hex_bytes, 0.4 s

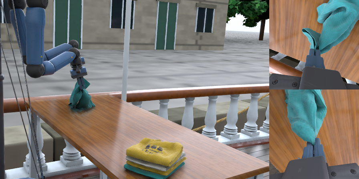R -314 420 2092, 24 96 14, 88 -28 38, 7. L -376 392 2394, 22 97 14, -78 26 -57, 2. Base. Camera 612, 1 20 98, 100 -6 0

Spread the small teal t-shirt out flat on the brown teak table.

6999E15DC695828728EC18588175BD97281A884FFF800800800
